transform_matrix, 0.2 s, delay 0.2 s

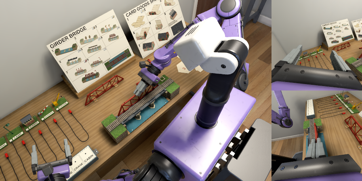R 411 -55 145, 11 82 -56, 99 -14 0, 5. L 428 382 282, 90 -43 -9, -43 -83 -36, 94. Base. Camera -26 335 964, 45 -39 -81, -74 -66 -9
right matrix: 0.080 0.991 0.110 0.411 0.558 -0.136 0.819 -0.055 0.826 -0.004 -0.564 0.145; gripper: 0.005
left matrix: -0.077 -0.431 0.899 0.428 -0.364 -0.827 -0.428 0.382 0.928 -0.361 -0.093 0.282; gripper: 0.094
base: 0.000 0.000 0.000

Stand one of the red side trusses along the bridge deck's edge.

right matrix: 0.080 0.991 0.110 0.411 0.558 -0.136 0.819 -0.055 0.826 -0.004 -0.563 0.142; gripper: 0.000
left matrix: -0.078 -0.431 0.899 0.428 -0.365 -0.827 -0.428 0.382 0.928 -0.361 -0.093 0.282
